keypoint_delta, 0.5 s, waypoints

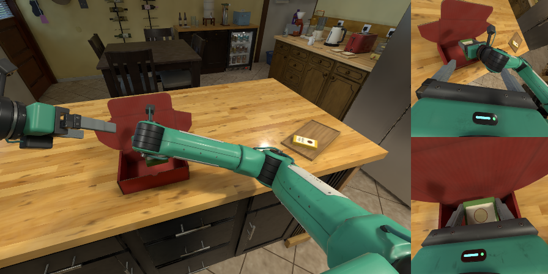R -189 437 506, -21 68 70, 95 -1 30, 73. L -253 247 325, 47 64 61, 88 -37 -29, 110. Base. Head -17 39. Camera 562, 0 63 78, 100 0 0

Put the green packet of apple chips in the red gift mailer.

R480501497509503501491503495 L500500500 B500500500 E499500
